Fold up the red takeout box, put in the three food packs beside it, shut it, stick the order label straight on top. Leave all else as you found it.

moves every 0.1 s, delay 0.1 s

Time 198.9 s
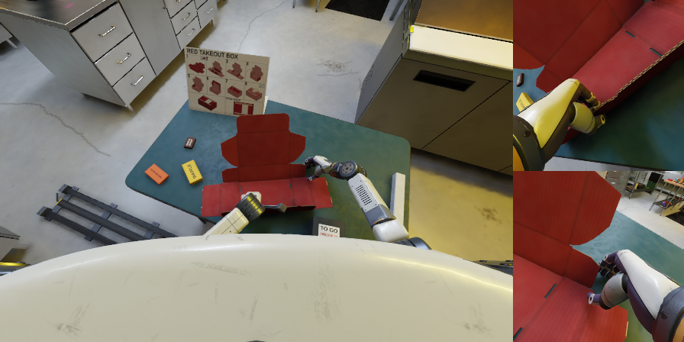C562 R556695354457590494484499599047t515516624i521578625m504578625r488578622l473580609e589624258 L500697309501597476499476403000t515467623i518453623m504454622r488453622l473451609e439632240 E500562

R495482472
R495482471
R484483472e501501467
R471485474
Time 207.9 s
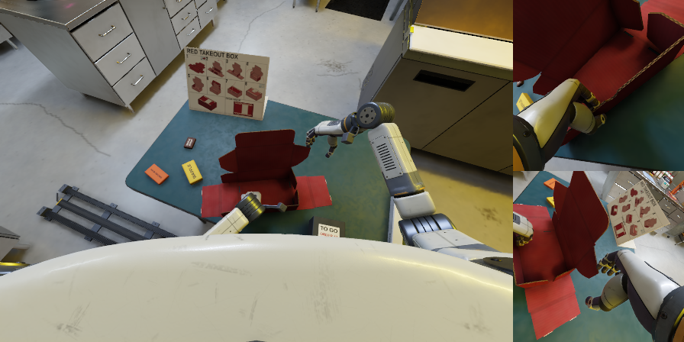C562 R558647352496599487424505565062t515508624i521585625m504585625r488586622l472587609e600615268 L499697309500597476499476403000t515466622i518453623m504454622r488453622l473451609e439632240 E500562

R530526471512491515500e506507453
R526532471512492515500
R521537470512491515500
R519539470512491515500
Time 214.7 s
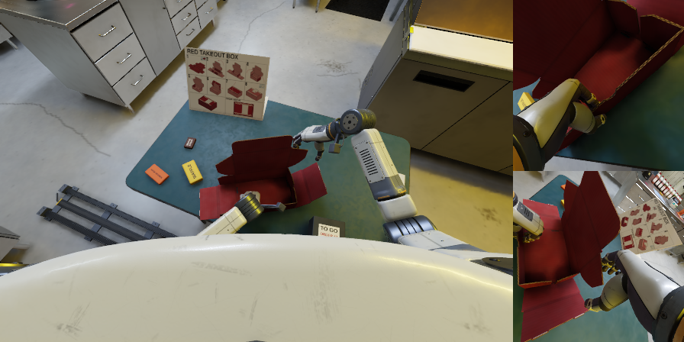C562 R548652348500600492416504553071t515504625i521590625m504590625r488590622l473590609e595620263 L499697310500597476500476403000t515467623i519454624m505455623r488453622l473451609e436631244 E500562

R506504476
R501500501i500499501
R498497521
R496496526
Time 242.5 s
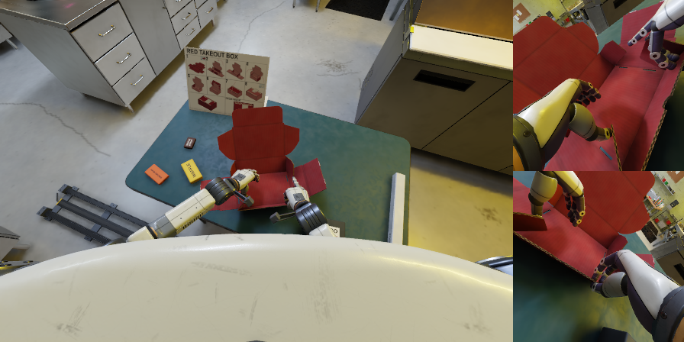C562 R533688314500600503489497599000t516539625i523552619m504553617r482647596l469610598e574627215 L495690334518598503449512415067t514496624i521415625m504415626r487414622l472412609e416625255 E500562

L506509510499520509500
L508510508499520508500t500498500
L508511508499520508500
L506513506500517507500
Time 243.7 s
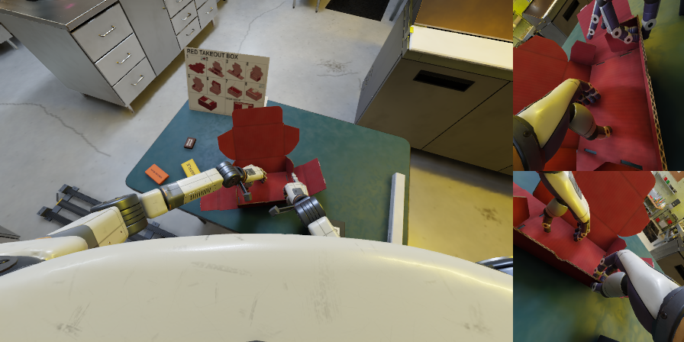C562 R533686319500600502489498599000t516539625i523551619m504552617r482647595l469610598e573628221 L499698339500600500418501443062t516493624i520415625m504417625r487414622l472412609e418616282 E500562

Lt499497500
Lm499494501
Lt499497500
R500499503500500500500t501514495i499495498m501495497 Lm500494501
R498497503498498500500t500505499i500498499m501498499r500500499l500501500 Lt498497500
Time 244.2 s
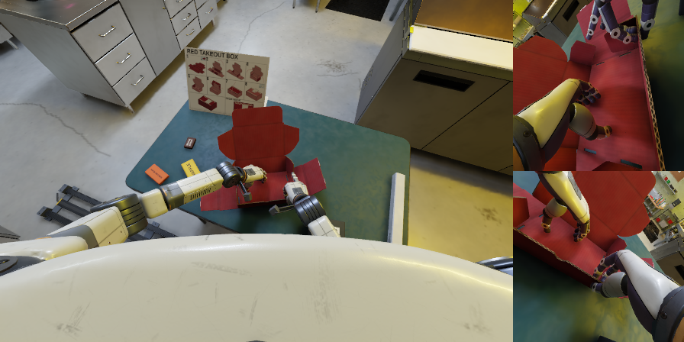C562 R533686319500600502489498599000t516539625i523551619m503552617r482647595l469610598e573628221 L498698339500600500418500443063t516493624i521414625m504416625r487414622l472412609e418616282 E500562

R496496503495497500500t500499500i500501500m500501500r500501500e507502513 L499508498m500493501
R487496504492495499500t500498500i500503500m500503500
R480497505489493498500r500500499l500499501 Lm500493501
R479504505488493498500i500501500m500499500r500498503l500496503 Lm500493501
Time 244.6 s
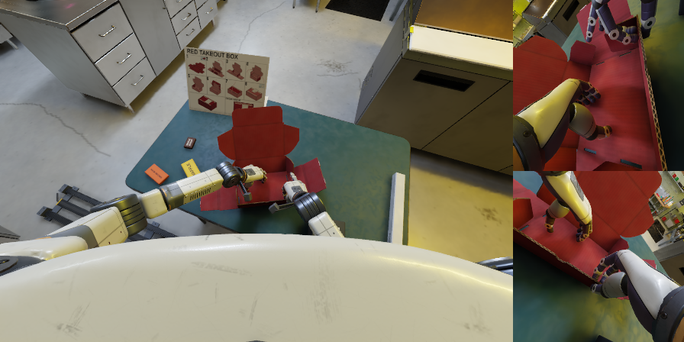C562 R531686319501600497485503599002t514535626i523552619m503552617r482646596l469611598e574629225 L498698339500600501418500443063t515492624i521414625m504415625r487414622l472412609e418616281 E500562

R484512504489494498500t502497499i499500502m500499503r501488512l501494504e498504529
R491520502492496499500t502498498i499502504m500502505r503475520l501494504e503501523 L499507499
R497524502495496499500i499502503r503471519l502491505e508500519 Li501501501
R500523502t501500498r502480511l501494504e506499511
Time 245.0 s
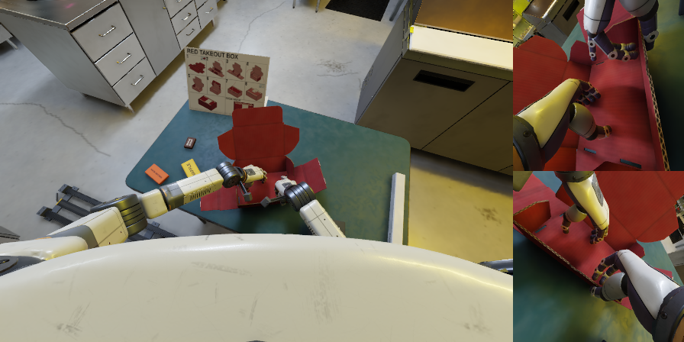C562 R525689319504599483478517596009t515530625i523554622m503554620r484635607l470605602e573630235 L499698339500600500418500443063t515492624i521414625m504414625r487414622l472412609e418616281 E500562

R501518502r501486506l501489505
R501510501t501502499r500487504l501490504 Lm500496501
Rr500487504l500492502 Li501500500m500497501
R501504501t500503500r500488503l500494501 Lm500498502
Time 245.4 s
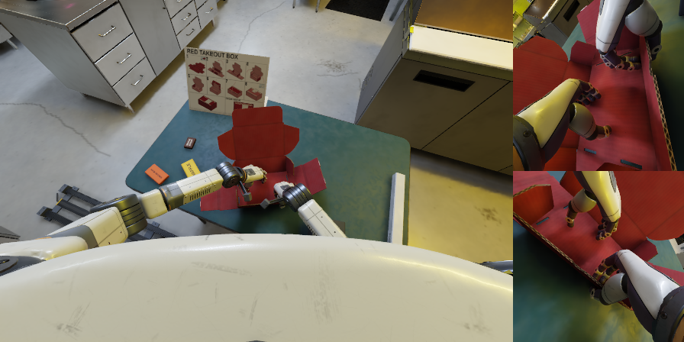C562 R525695319505598482476519595012t516529624i522555623m503556622r486610620l472592608e575630238 L499698339501600501418501443064t515492624i521414626m504411625r487414622l472412609e418616281 E500562

Rr500490502l500491500 Lt499497501i500499500m500498501
Rt500503501r500490502l500489499 Lt500494500i500501500m500501500
Rr500490502l499494499 Lt501490500i499503500m500502500
Rt500504500r500490502l499494499 Lt501485499i499506500m500504500
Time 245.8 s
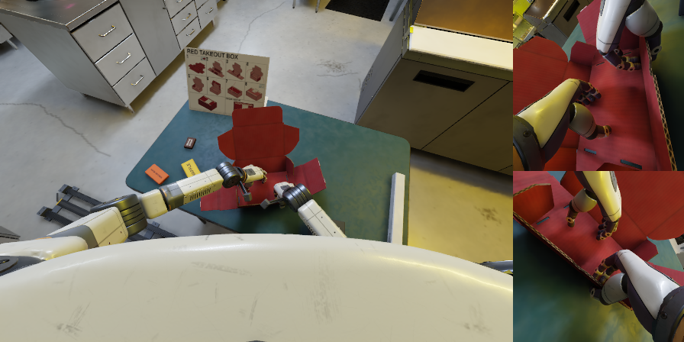C562 R525695320505598482476519595011t516529624i522555623m503556622r486596623l472578610e575630238 L499698339500600501418501443064t514491625i521414626m504411626r487414622l472412609e418616282 E500562

Rr500490502l499493500 Lt501484499i499507500m500505500
Rt500504500r499491502l500491500 Lt501488499
R501503501t499500500i499502503m501501504r502509496l501495500 Lt501494499
R501501501t499499500r502513496l501493500 Lt501503501i500501500m501499500r500498500l500498499
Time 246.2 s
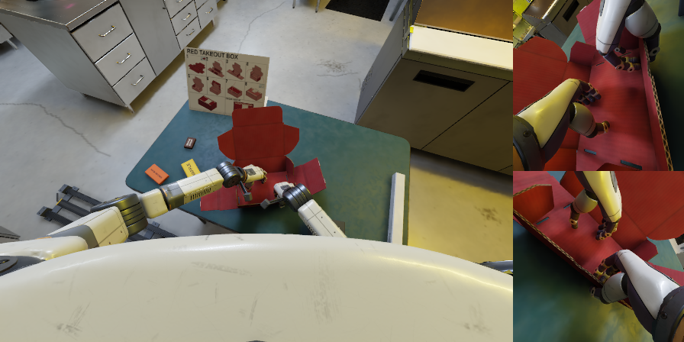C562 R525695320505598482476519595010t516530624i522555623m503556622r485584626l471570610e575630238 L499698339500600501418501443051t515482624i521416626m504415625r487414622l472412609e418616282 E500562

R500500501i499500502m501499503r502511496l501493499 Lt500513501i500494500m500494500r500494500l500495498
Ri499495500m501495500r501499499 Lt500519501i500490500m500491500r500492500l500494498
Ri500494500m500494500r500496500l501494500 L497508498t500521500i500489499l500495498
Rt500502500i500496500m500499500r500494500l500493500 Lt500522499m500496500
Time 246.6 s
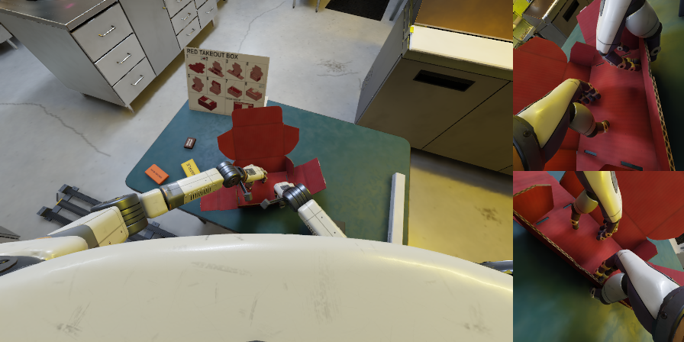C562 R525695319505598482476519595012t515529625i521556626m504555626r487594622l472562609e574630237 L499697339500600500418501443057t515483624i521412626m504410625r487409622l472408608e418616282 E500562

Rt501510498i500496498m500499499r500484500l500490500 L495506497t500521498i500498500l500499500
Rt502521493i499492495m500497497r500473500 L496498498t500515498l501501501
Rt503528489i499486493m501494496r500465500 L497486498499500500500t500502500i500501500
Rt502520492i499485493r500472499 L498468498498505498500t500494501m500503501l501500500
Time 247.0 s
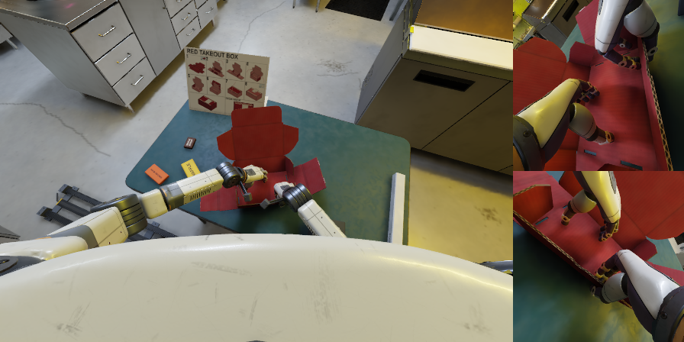C562 R525695319505598482476519595000t516537623i521553625m504552624r487572622l472552609e575630237 L498697338500600500418500443087t515508623i521406626m504405625r487406622l473406607e417616281 E500562

Ri498484493m501493497r500482499l500499500 L496453498497511496500t500492501m500501500l500499500
R500503499t501518493m500493497 L487451497496515494500
R500505499499500500500t500520492i497484493r500496500l500498500 L477457496496516493500
R500505500i501483493m500492497r501495498 L462473496496516493500
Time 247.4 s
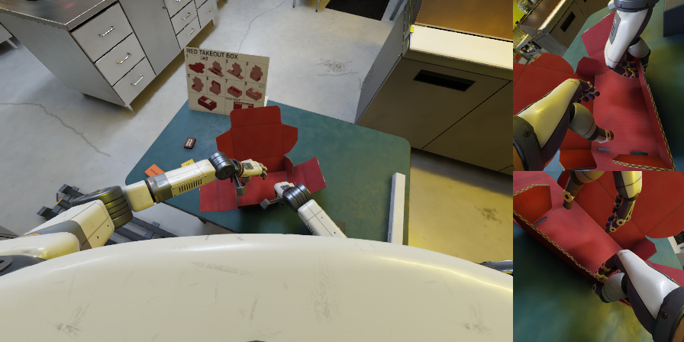C562 R525695319504598482476518595000t515537623i518552624m504551624r487549622l472550609e574630237 L495681337505600496411503455079t515500624i521407625m504407625r487406622l473406607e405607286 E500562

R501506499 L451487497497516492500
R501509499 L444496497497516492500
R501512498t502522491i499485493 L444499498499515491500
L449505499501513489500
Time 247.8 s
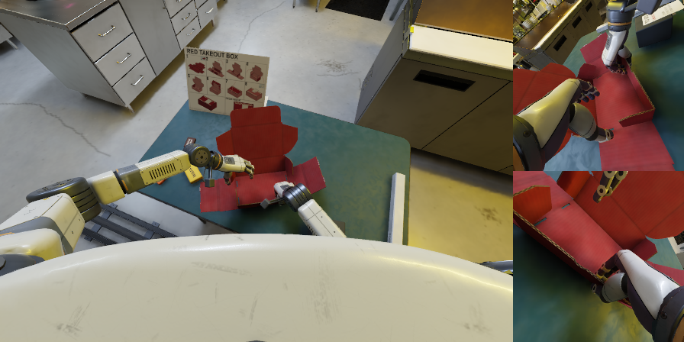C562 R525696320504598482476518595000t515536623i520550625m504549624r487547621l472549609e574630237 L480676336512599492404509472078t515500624i521407625m504407625r487406622l473405607e396601284 E500562

R500512497t503524490i498488494m500496498 L456514501504510486500
Ri494490495 L465521504506507484500
R499511495 L473526506509504483500
L479528506510502483500
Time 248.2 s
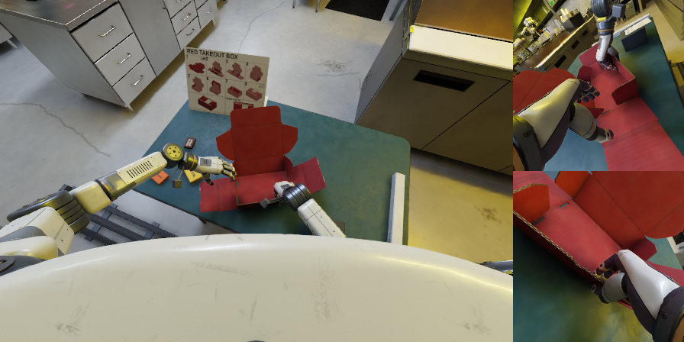C562 R525696321505598483476518596000t517535623i523549624m504548623r488546621l472549609e574630238 L462680336530595495405529487078t515500624i521407625m504407625r487406622l473405607e394606274 E500562

L483527505509500484500
L490519504506500490500
L497509503r500501500
hold
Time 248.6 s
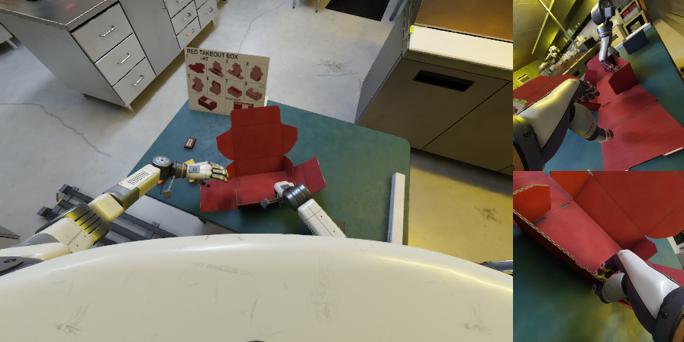C562 R525696321504598483476518595000t516536623i522550624m504548623r488546621l472549609e574630238 L457688337547588504412547491078t515500624i521407625m504407625r488405622l473405607e400612273 E500562

Ll499501500
hold
R500509498495500499500 L502494501499500501500l500502501
R500506499491500499500 L504482501499499501500l500502501e483490496
R500505500490500499500 L504479502l500502501
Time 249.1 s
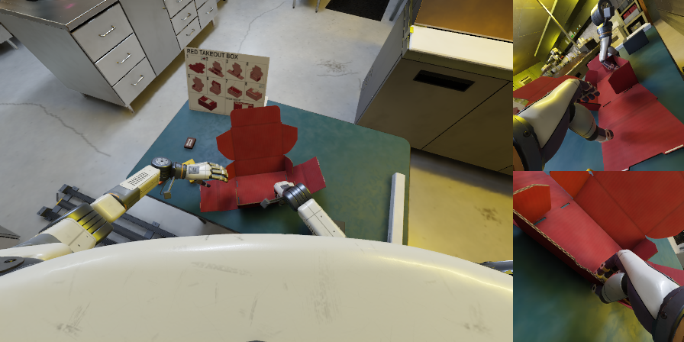C562 R525696320505598482476519595000t516536623i522550624m504549624r488546621l472549609e574630239 L458688338547588505412547492078t515500624i521407625m504407625r488406621l472405607e400612273 E500562

R500505499493500499500 L502486502l500499500
hold
hold
hold
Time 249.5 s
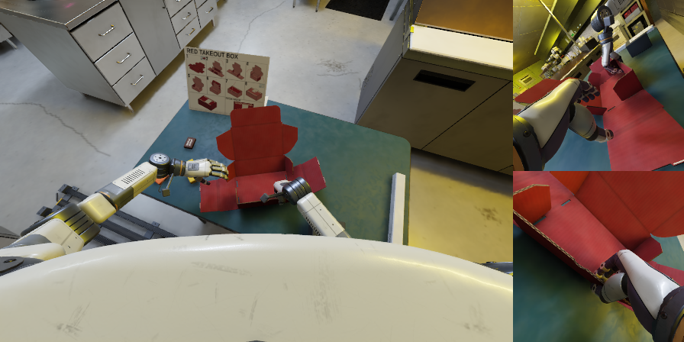C562 R525696320506596474476527593000t516536623i522550625m504549624r488547621l472549609e573630242 L459682337546589505412547491078t515500624i521407625m504407625r488406621l473406607e395609271 E500562

Ri497487494m501495497 Lt502490500i500504501m500491500r500494500l500494497
Lt503475501i501488498m500488499r499488498l500495498
L500500500t502478502i502488498m501488499r498488498l498496498
Lt502476499i503488498m501488498r498488497l496497499
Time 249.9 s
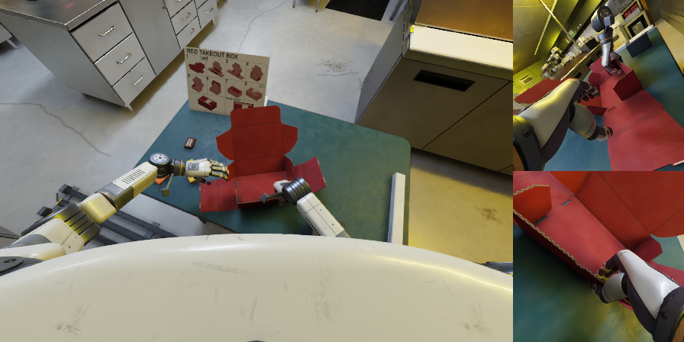C562 R525696320505596474476526593000t515536623i517550624m505549624r487547621l472549609e573630242 L459682338546588505412547491071t517485625i521402625m504398625r487398621l473403606e395609271 E500562

Lt503476496i502488496m501488497r498488496l496497498
Lt503476495i502488496m500488497r499488496l498496498
Lt503478493i501489495m500488496r499489495l499496498
Lt503482494i501490495m500488496r499489494l499496498
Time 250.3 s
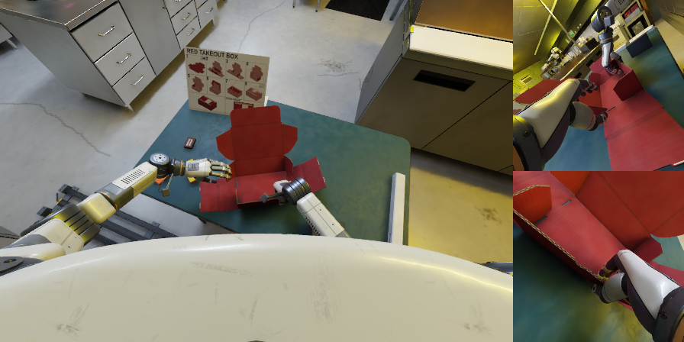C562 R525696320505596474476526593000t515536623i517550624m505550624r487547621l472549609e573630242 L459682337546588505412547491058t520457622i524386620m505383622r485383616l470400605e395609271 E500562

Li501492496m500488495r499489494l499496498
Li501491494m500488494r499489493l499496498
Lm500489494r499490493
Rt502523490i503486493 Li500496497m500491495r499491494l499497498
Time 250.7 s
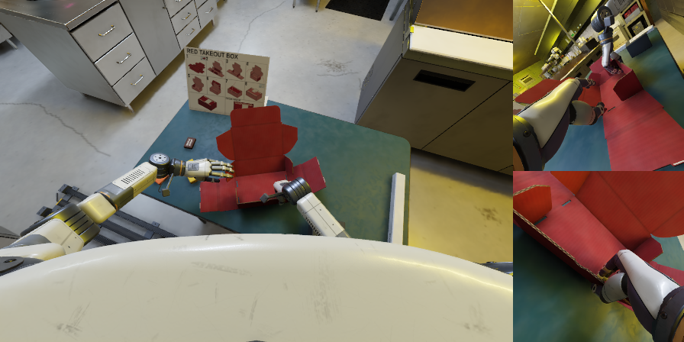C562 R525696320505596474476526593000t515536623i517550624m505550624r487547621l472549609e573630242 L459682337546588505412547491056t523443617i525376615m505368616r484370609l468395602e395609271 E500562

Lm500494497r499494496l498497498
Lt500508504m500496498r500496497l500496497
Lt501509504i500496497m500496498r500496497l499496497
Lt501509504i500496497m500496498r500496497l498496497
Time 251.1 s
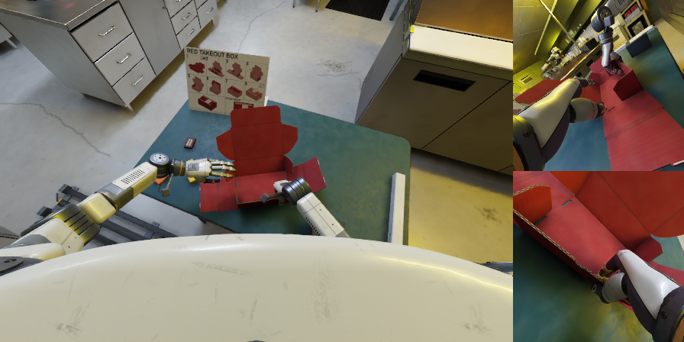C562 R525696320505596474476526593000t515536623i517550624m505549624r487547621l472549609e573630242 L459682337546588505412547491064t523446619i525375614m505360611r483362603l468392600e395609271 E500562

Lt501509504i501496497m500496498r500497497
Li501496497m500496498r499497497l498496497
Lt500506502i501496496m500496497r499497497l499496497
Lt500506502i500496497m500496497r500498498l499496497
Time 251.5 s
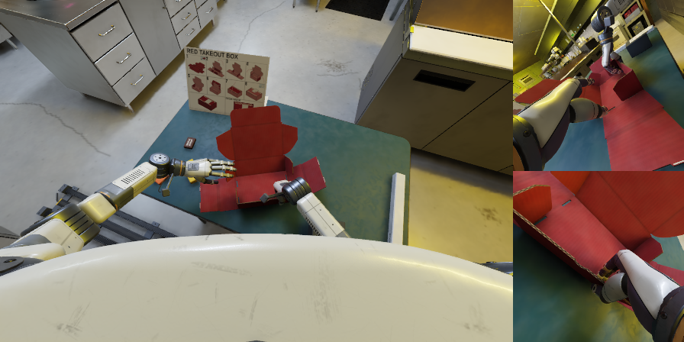C562 R525696320505596474476526593000t515536623i517550624m505550624r487547621l472549609e573630242 L459682337546588505412547491079t524457624i525372612m505354609r483357599l466388597e395609271 E500562

Li500496497m500496497r500499499l499496497
Lt500503501m500497497l499497497
Lt500502501i500496496m500497497l499497497
Lt500503501i500496496m500497497l499497497
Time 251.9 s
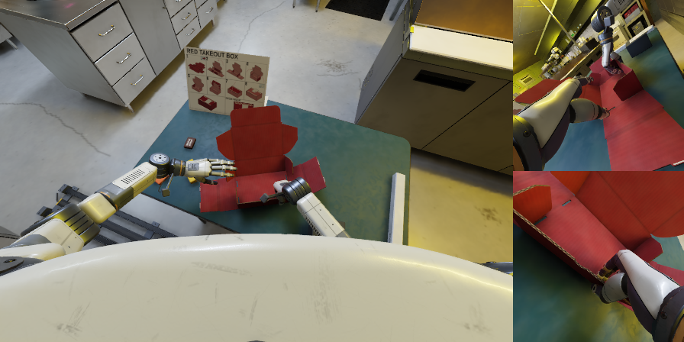C562 R525696320505596474476526593000t515536623i517550624m505550624r487547621l472549609e573630242 L459682337546588505412547491088t524462625i526368609m505350605r482355597l465384593e395609271 E500562

Lm500498498l499497496
Lt500503501m500498499l499497496
Lt499504500l499496495
Lt500503500i501496496l498496495
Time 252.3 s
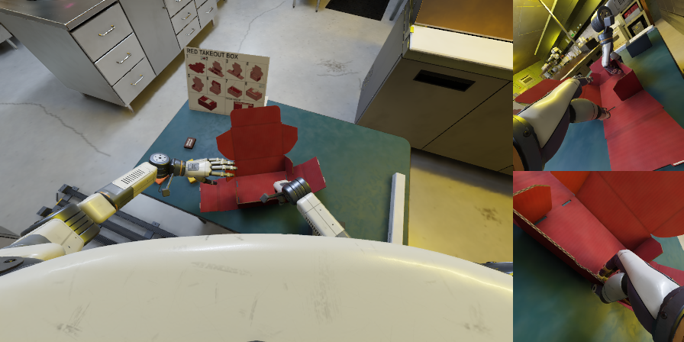C562 R525696320505596474476526593000t515536623i517550624m505550624r487547621l472549609e573630242 L459682337546588505412547491094t524465626i525367609m505346602r482355597l463380589e395609271 E500562

Lt499506501l499497497
Lt499506502m500500499
Rt501523491 Lt499502501i500496496m500499499
Lt496498500m500500499
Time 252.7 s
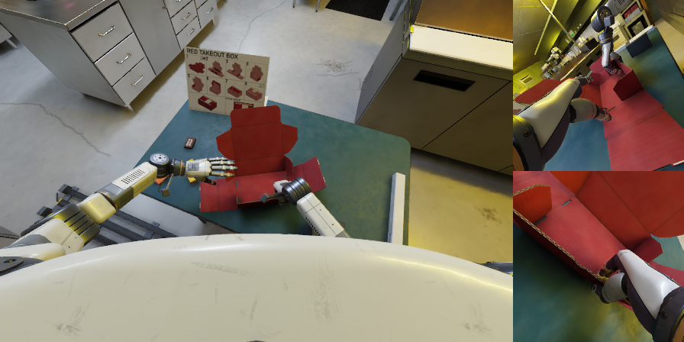C562 R525696320505596474476526593000t515536623i517550624m505550624r487547621l472549609e573630242 L459682337546588505412547491096t523472628i526367608m505347602r482355597l462377585e395609271 E500562

Lt492491498
Li501496496
hold
Lt499498500
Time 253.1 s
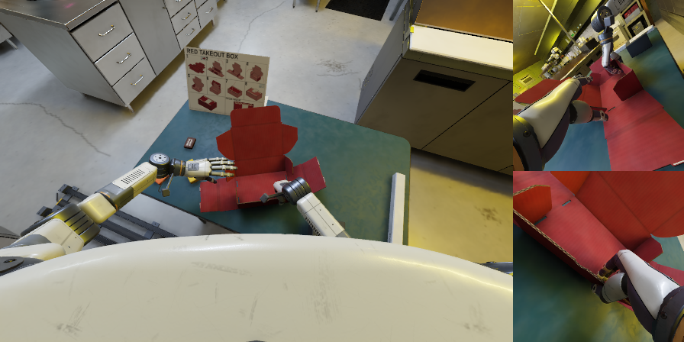C562 R525696320505596474476526593000t515536623i517550624m505549624r487547621l472549609e573630242 L459682337546588505412547491094t516465627i525366607m505347602r482355597l462377585e395609271 E500562

Li500496496
Li500496496
Lt500499500
Li500496496
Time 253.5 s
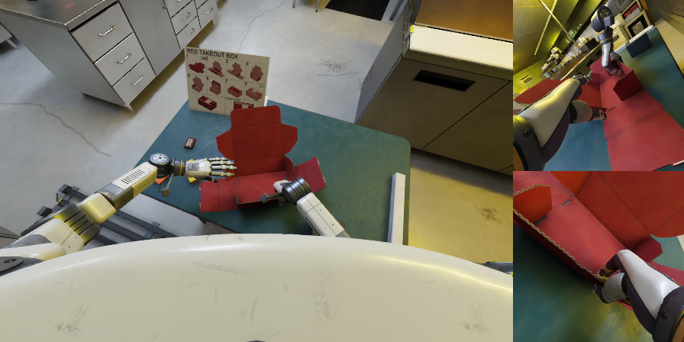C562 R525696320505596474476526593000t515536623i517550624m505549624r487547621l472549609e573630242 L459682337546588505412547491093t515463627i526364605m505347601r482355597l462377585e395609271 E500562

Lt504504501
Lt502504500i501496496
Lt499504500i501496496
Lt498496499i501497496
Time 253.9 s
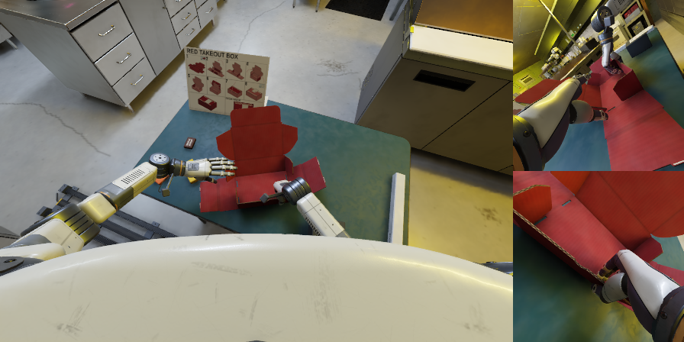C562 R525696320505596474476526593000t515536623i517550624m505549624r487547621l472549609e573630242 L459682337546588505412547491096t516466627i527359600m505347601r482355597l462377585e395609271 E500562

Li500497496
Li500497496
hold
Lt500498500
Li500496496
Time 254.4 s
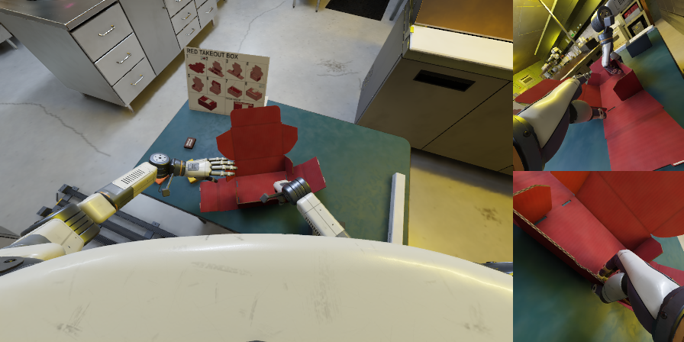C562 R525696320505596474476526593000t515536623i517550624m505549624r487547621l472549609e573630242 L459682337546588505412547491094t515461626i526358599m505347601r482355597l462377585e395609271 E500562

hold
Lt500498499i501497496
Li500500499
Lt501497498i500501501
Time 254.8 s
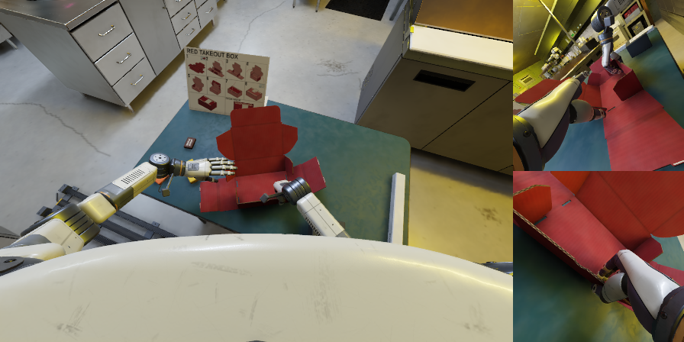C562 R525696320505596474476526593000t515536623i517550624m505549624r487547621l472549609e573630242 L459682337546588505412547491092t515458626i527355595m505347601r482355597l462377585e395609271 E500562

L497501500500499501500t501496498
L482505498499497508500t501495498
L464510496498496515500t501495498m500500501
L453514494497495520500t501496498
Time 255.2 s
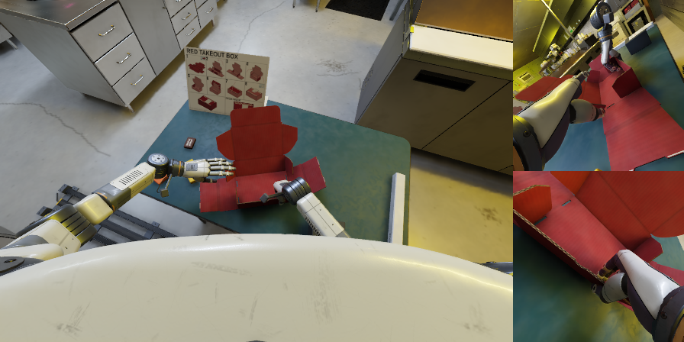C562 R524696320505596474476526593000t515536623i517550624m505549624r487547621l472549609e573630242 L454683337541591505410541489088t516454624i527356596m505347601r482355597l462377585e394608270 E500562

L455517495497495521500t501498499
L471527498497495521500t501500499
L492534502497495520500t501501500e505497514
L516522499497497516500t501502500
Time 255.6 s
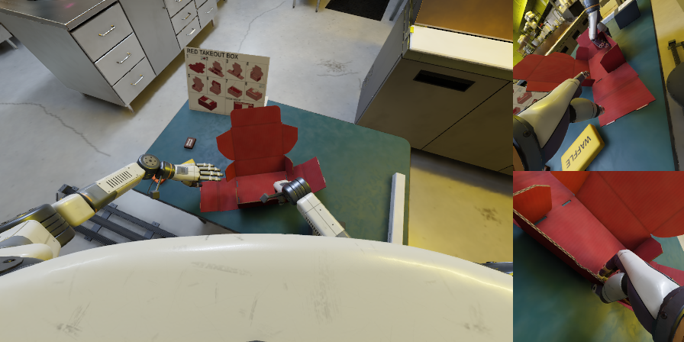C562 R525696320506596474476526593000t515536623i517550624m505550624r487547621l472549609e573630242 L440693335512599502403512480085t518451622i527356597m505347602r482355597l462377585e388603270 E500562

L531500496498499511500t501500500
L541487495499500507500
L543488498499500505500t501498499
L543496506m500499498
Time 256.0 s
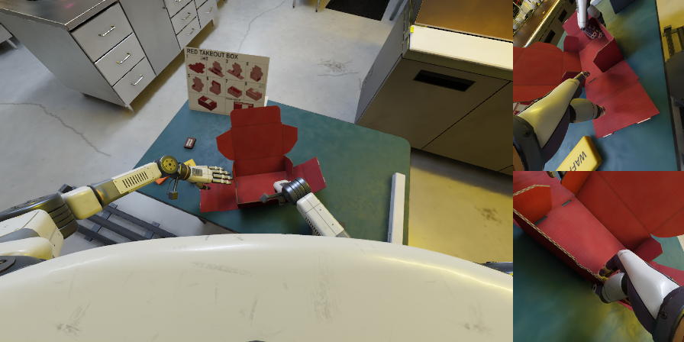C562 R525696320505596474476526593000t515536623i517550624m505550624r487547621l472549609e573630242 L452692334500600500402500479085t519451622i527356597m504347603r482355597l462377585e389600276 E500562

L539504513t501499499m500497495
L532511519t501498499
L523512519500500499500t501498499
L511500508501503492500t501497499m500501502r500499500
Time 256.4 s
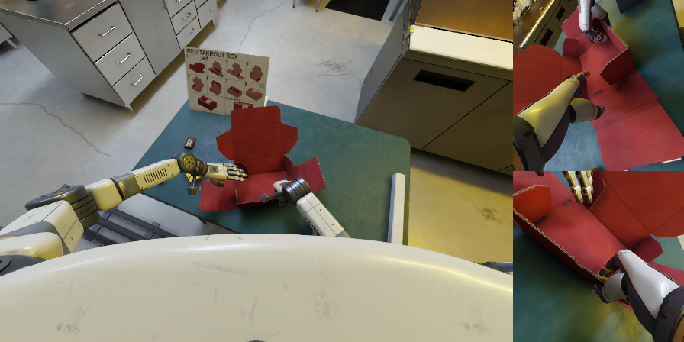C562 R525696320505596474476526593000t515536623i517550624m505550624r487547621l472549609e573630242 L464695340500600499402500479084t520449621i527356597m504344598r483355598l462377585e399605282 E500562

L499486496502505486500t501498499m500502503r500500501
L490482495503507481500m500502503r499500501
L489488503503508480500t501500500r499500500
L491494512502508479500t501499499m500501501r499497496
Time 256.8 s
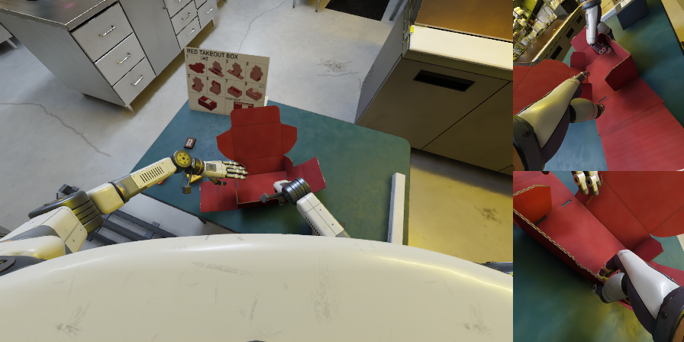C562 R525696321506596474476526593000t515536623i517550624m505550624r487547621l472549609e573630242 L464690340521598502403521487081t521447620i527356597m504346601r482356599l462377585e398607277 E500562

L494496514502508480500
L496498511501505487500t501499499
L499499505501502494500t501499499
hold
